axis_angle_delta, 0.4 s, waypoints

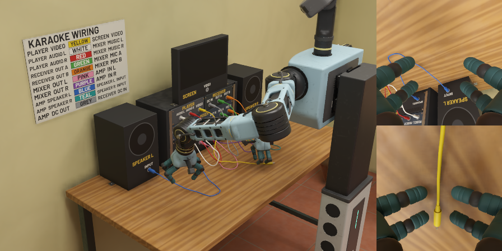R 316 -59 10, 0 0 -100, 79 -61 0, 26, tips 19 -21 109, 19 21 109, -19 21 109, -19 -21 109. L 290 485 193, 26 -15 -95, 50 86 0, 58, tips 19 37 119, 19 -37 119, -19 -37 119, -19 37 119. Base. Camera -654 1480 1015, 61 -67 -41, -74 -67 -1

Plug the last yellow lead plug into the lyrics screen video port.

right position: 0.0 0.0 -2.2; rotation: 0.17 -0.15 -0.97 3.1; gripper: 1.2; thumb: 0.0 0.8 0.0; index: 0.0 -0.7 0.0; middle: 0.0 -0.7 0.0; ring: 0.0 0.7 0.0
left position: 0.0 0.0 0.0; gripper: 5.8; thumb: 0.0 0.0 0.0; index: 0.0 0.0 0.0; middle: 0.0 0.0 0.0; ring: 0.0 0.1 0.0
base: 0.0 0.0 0.0
